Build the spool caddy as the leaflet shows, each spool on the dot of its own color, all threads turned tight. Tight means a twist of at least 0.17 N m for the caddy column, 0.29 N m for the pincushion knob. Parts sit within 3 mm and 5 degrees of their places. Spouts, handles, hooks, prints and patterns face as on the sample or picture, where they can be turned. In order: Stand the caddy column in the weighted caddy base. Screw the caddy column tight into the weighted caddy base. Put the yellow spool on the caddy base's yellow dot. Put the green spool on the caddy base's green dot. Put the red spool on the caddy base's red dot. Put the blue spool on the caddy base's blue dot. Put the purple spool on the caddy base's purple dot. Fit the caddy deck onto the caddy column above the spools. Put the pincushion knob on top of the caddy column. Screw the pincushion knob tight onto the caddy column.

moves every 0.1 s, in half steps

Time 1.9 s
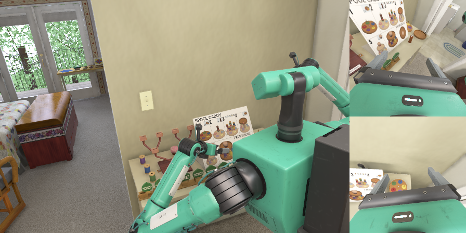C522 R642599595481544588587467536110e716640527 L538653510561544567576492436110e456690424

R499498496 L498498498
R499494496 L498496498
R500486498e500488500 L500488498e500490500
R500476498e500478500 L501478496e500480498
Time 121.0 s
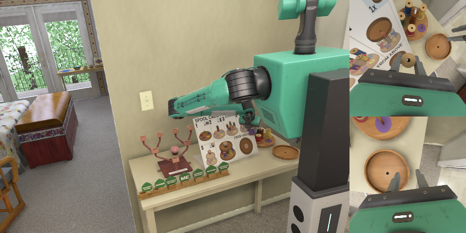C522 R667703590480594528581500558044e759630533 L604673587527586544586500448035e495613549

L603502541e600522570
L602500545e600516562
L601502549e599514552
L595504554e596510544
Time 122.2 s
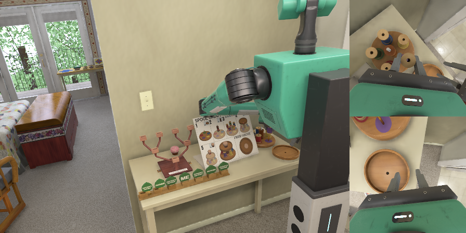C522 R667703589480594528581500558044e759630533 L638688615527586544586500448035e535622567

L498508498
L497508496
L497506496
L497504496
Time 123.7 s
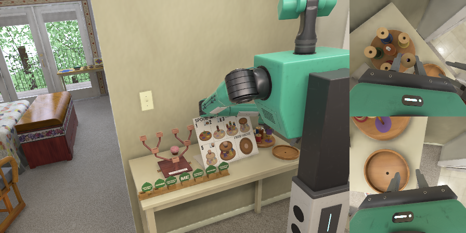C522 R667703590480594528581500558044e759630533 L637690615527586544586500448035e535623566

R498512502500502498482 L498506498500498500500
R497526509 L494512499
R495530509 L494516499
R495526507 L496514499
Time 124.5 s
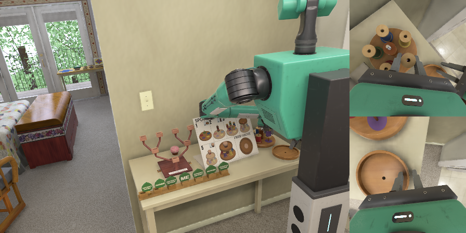C522 R666710592481594528582500557026e755635533 L637694615527585545586500449035e536624565

L500516498
hold
L500514498
L499504496
L499494496
L499486496
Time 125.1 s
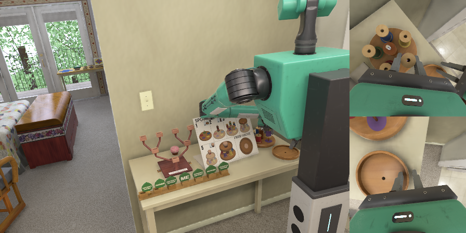C522 R666710592481594528582500557026e755635533 L637694615526586545586500449035e536624565

L500482498
L498484498
L498490498
hold
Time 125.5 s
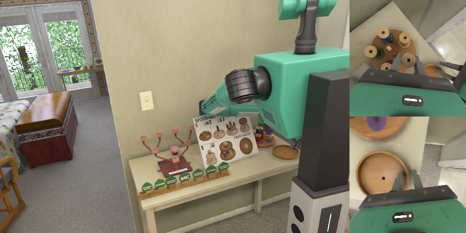C522 R666710592481594528582500557026e755635533 L637691615526586544586500449035e535623566

hold
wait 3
L500506498
L502512498
L502514498
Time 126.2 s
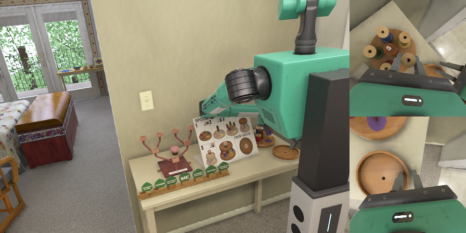C522 R666710592481594528582500557026e755635533 L637692615526586544586500449035e536624566

L500512498
L500514498
L500514498
L497510496
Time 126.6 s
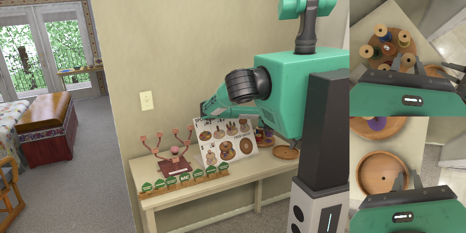C522 R666710592481594528582500557026e755635533 L637696616526586544586500449035e537625565

L497502496498500500500
hold
hold
L497506496
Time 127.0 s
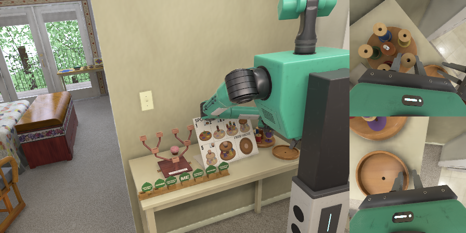C522 R666710592481594528582500557026e755635533 L637696616526586544586500449035e537626565

L497514496
L497520496
L497520496
L497518496
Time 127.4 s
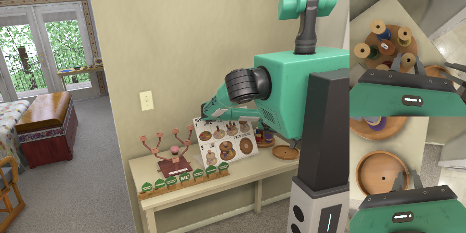C522 R666710592481594528582500557026e755635533 L637700616526586544586500449035e538628564

L497516496
L497510496
L497504496
hold
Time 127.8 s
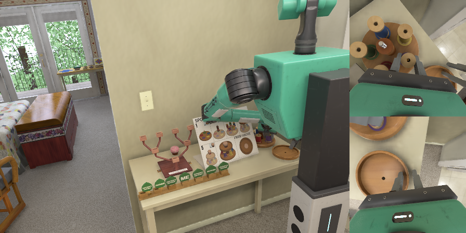C522 R666710592481594528582500557026e755635533 L637702615526586544586500449035e538629563

hold
R498500498500500500474 L497500496500500500511
Le503494506
hold
L500496500
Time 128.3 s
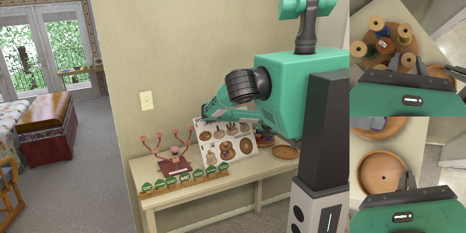C522 R666710592481594528582500557006e755635533 L637703615526586544586500449046e538628563

R500498498
hold
L498484498
L498458498
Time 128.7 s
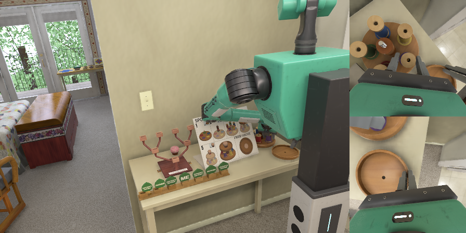C522 R666710592481594528582500557005e755635533 L637702615526586544586500449046e538628564

L498428498500502500500
L496404501500504502500
R500486498 L493394507499512504500e481436531
R498466498500502500500 L488398514497524509500e479420536
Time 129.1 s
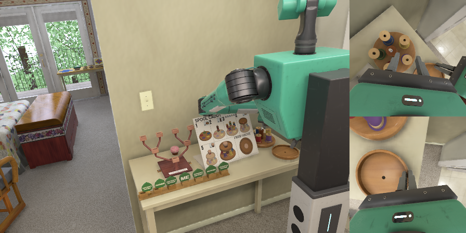C522 R666709592481594528582500557005e755635533 L637684616527586543584501445046e534618568

R494438503500506500500 L481404521498532510500e477414534
R489416510500508500500 L474410530498536510500
R481406519500510500500 L468416539496538511500
R470408531500512500500e480506543 L463422548496538511500
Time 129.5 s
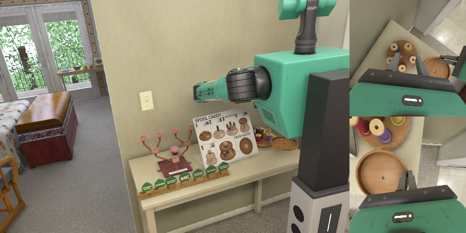C522 R664694594482594529585500553005e756632536 L632665623530590533567505426046e529601574

R458428545500512500500e459522551 L456430553498536512500
R446454557500512500500e438540556 L448440555498536512500
R444470557500510500500 L437448548498538510500
R452472546500508500500 L423454536496538511500
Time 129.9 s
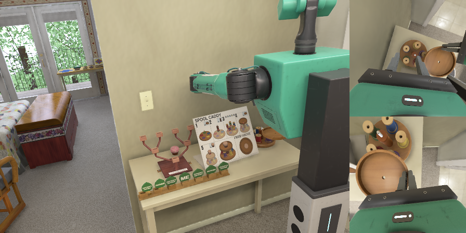C522 R655684604485594530589499546005e745639547 L623653633530592524548508412046e524589576

R464470532500506502500 L408460522498536512500
R478474515502504502500 L402470509498536512500
R489484506 L400480497498538512500
R492494503 L399486489498538512500
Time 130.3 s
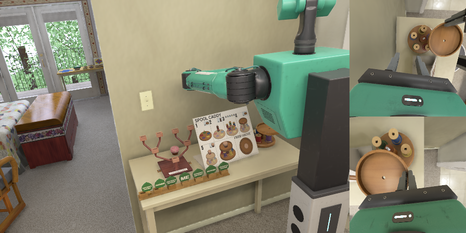C522 R649678610486594531590499543005e739641552 L601645638527595513518509402046e514583572

R496502503 L398494481496536513500
R498506500 L397498475496536513500
R500506498 L398500471496536513500
R499504496 L400500467498536510500
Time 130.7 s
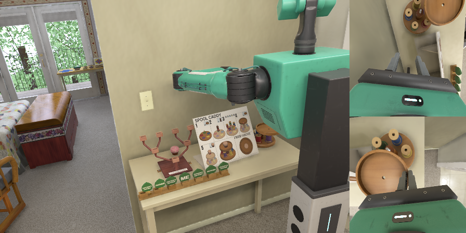C522 R648680611486594531590499543005e738642552 L580645633520598504491506401046e502581566

R499502496 L400502467498538510500
L400504467496538513500
R498500498 L400506467496536513500
L400506465496536513500
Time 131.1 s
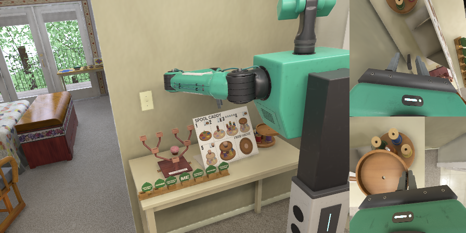C522 R648680611486594531590499543005e738642552 L559646627513599498464503407046e492579557

L400506465496536513500
L400506469496536513500e464488463
R502498498 L400508469498536512500e466484465
L400510469498538512500e468490464
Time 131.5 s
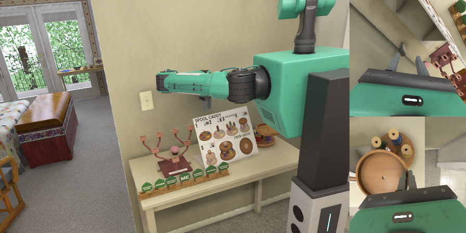C522 R648680611486594531590499543005e738642552 L537648620503600493440496420046e483577548

L400510469496538513500
L400510471496536513500
L401514473498536512500
L401516473498536512500
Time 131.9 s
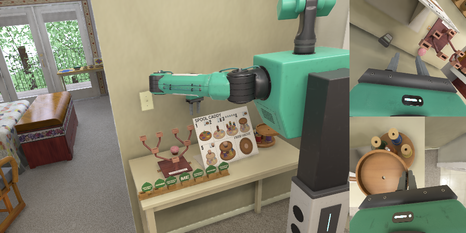C522 R648680611486594531590499543005e738642552 L516650614492599492422489439046e476576539

L401522473496532511500
L401528475497524509500
R500498498 L408544478499514506500
L416562478e488518476
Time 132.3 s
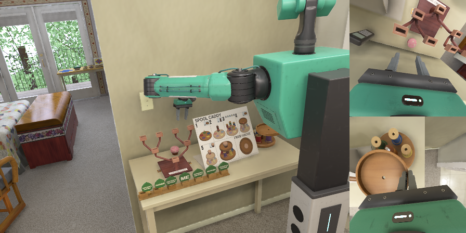C522 R648680611486594531590499543005e738642552 L495657609485598492413483454046e470577530

L434572482500502500500e493520483
L451576485
L470568490
L485548494
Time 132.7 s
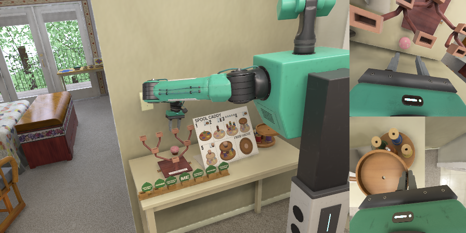C522 R648680611486594531590499543005e738642552 L484673606485599492412483455046e470583527

L495528497
L500514498
L501508496
hold
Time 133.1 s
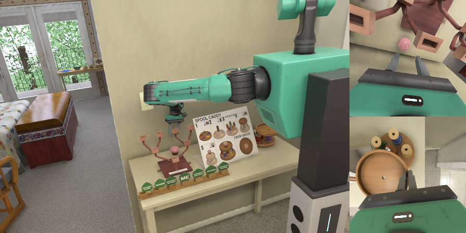C522 R648680611486594531590499543005e738642552 L483678606485598492412483455046e470585528

hold
hold
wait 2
R504498499 L504496499
hold
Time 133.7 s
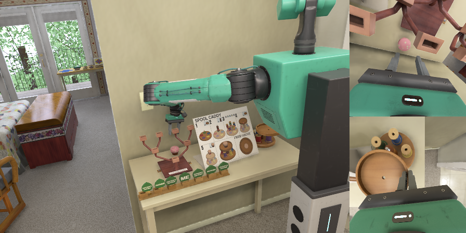C522 R648680611486594531590499543005e738642552 L483678606485598492412483455046e470585528

hold
hold
R497498519
R492498544498502500500
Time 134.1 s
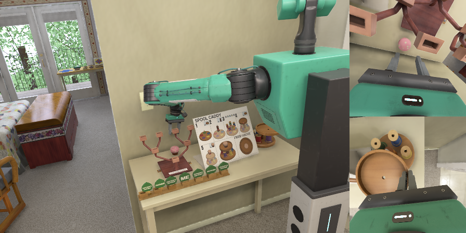C522 R648680614486594531590499543005e738642553 L483678606485598492412483455046e470585528

R488498565
R487498573
R488496569
R490498556 L502498498
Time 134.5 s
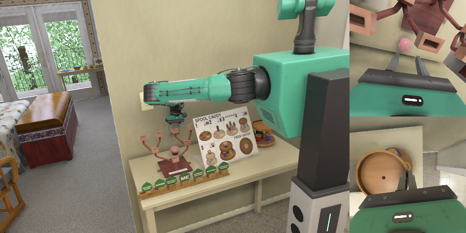C522 R645681629486594530591500542005e731642561 L483678606485598492412483455046e470585528

R493502533
R498508514
R500512502
R502512500500500502500
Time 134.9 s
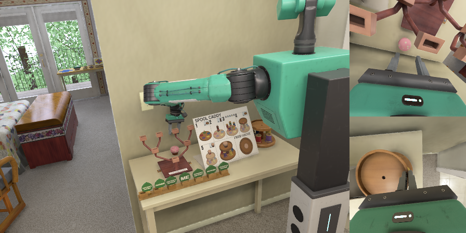C522 R644683632486594530591500542005e728642563 L483678606485598492412483455046e470585528

R502512498
R502512498
hold
hold
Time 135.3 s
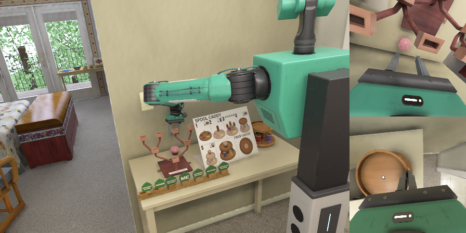C522 R644685632486594530591500542005e728643562 L483678606485598492412483455046e470585528

hold
R502504498
R502510498
R502514498
R502512498
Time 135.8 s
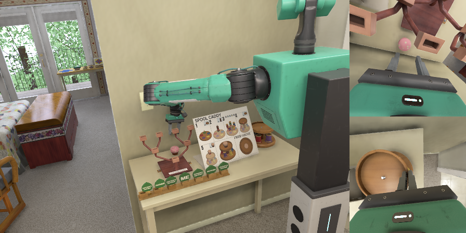C522 R644687632486594530591500542005e728643562 L483678606485598492412483455046e470585528

R502508498
hold
hold
L499514496502498498530
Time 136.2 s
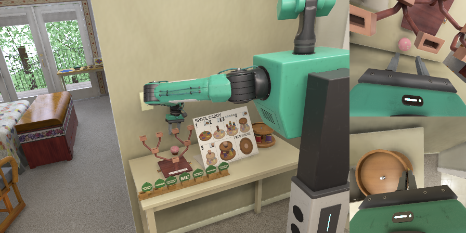C522 R644688632486594531591500542005e728644561 L483678606485598492412483455046e470585528

L497530496502496498500
L497540494502494498500
L499542496503496495500
L500544498
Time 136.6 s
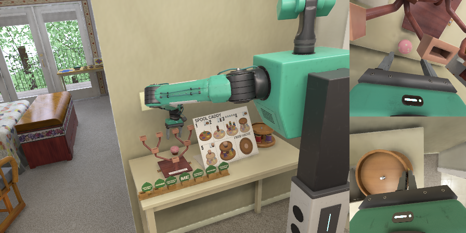C522 R644688632486594530591500542005e728644561 L482686605487599493413486452076e471588528

L502544498
L502544498
L502544498
L502542500
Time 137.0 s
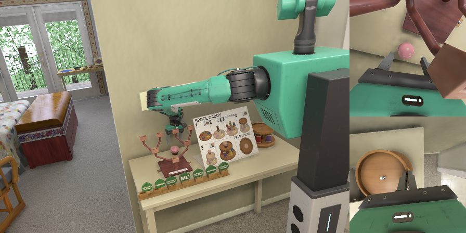C522 R644688632486594530591500542005e728644561 L482696605488599493413486452076e473593530

L502542498
L497538496
L497536496
L498530498
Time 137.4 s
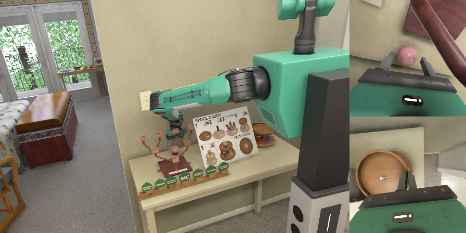C522 R644688632486594530591500542005e728644561 L482705605488599493413486452076e475598532

L500524498
L500514498
L500506498
L502502498
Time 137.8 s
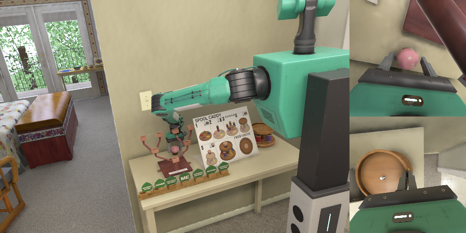C522 R644688632486594530591500542005e728644561 L481709605488599493413486452076e477600533

L502500498
hold
hold
R502498498500500500517 L502496498500498500460
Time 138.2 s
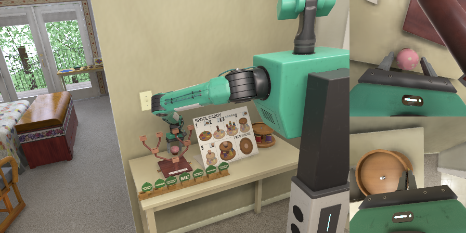C522 R644688632486594530591500542005e728644561 L481709605488599493413486452076e477601533

L502496498500498500460
L502498500500500500460
L500498498500500502460
R502496500 L502494498500500502490
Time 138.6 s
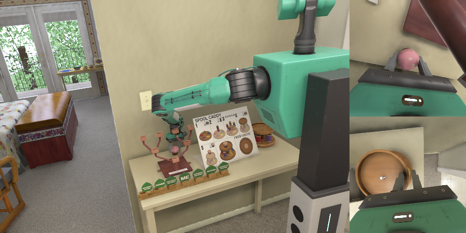C522 R644688632486594530591500542022e728644561 L481709605487599493414486451055e477601533

R502476500 L502480500500500500490
R502456498502496502500 L504462499500500500490
R509452491507486507500 L504442499e487468496
R515460481512476514500 L504430499e485462494
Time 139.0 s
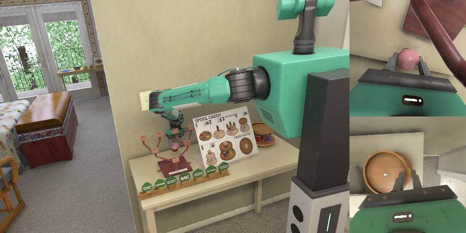C522 R645681631481593532588502548022e731641562 L482701605487599493414486451055e475597532

R524474474515470518500 L504422497
R528486469517470520500 L504420497
R530496469517470520500 L502420498
R529500467515470518500 L502418500
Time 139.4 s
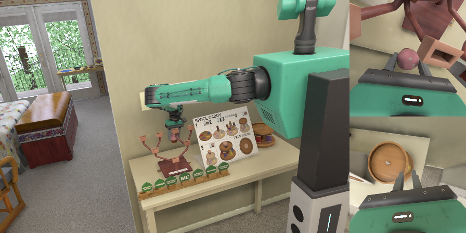C522 R651678625461584536574506567022e746635552 L482684605487599493414486451055e471588528

R527508467515470518500 L506408501
R524516470515470518500 L510398500500498500500
R516526473515468518500 L518396499500488500500
R509532476517468520500 L524398500500476500500
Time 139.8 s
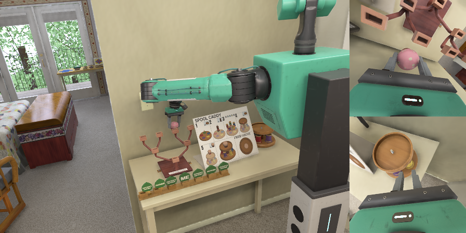C522 R655682619442574534556507582022e758626544 L485663605488599493417486446055e468581524

R503538481517470520500 L535404503500466498500e502464510
R496542486515470518500 L545410503498462498500e507464517
R491542493515470518500 L559420503498460500500
R489538496515472516500 L571430503500460500500
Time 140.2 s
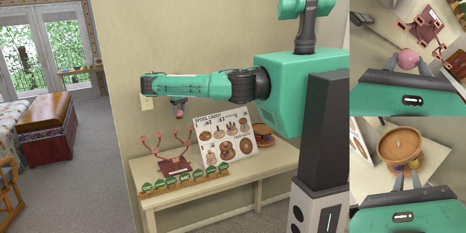C522 R654692617426561527537504593022e760624543 L495645607490599490435486426055e468573526

R490530498512480512500 L581446504500462500500
R490524498509486509500 L590456505500462500500
R493518497 L596470508500460500500
R496510499 L599476511500460498500
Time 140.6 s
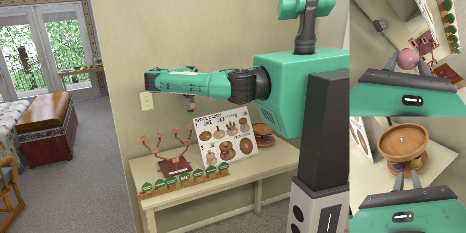C522 R652696617421556524529500596022e756630541 L515637609493599487459486410055e472571534

R498504498 L599482513500460498500e534492553
L599484515500460500500
L600486517502460500500
L598488517502462500500
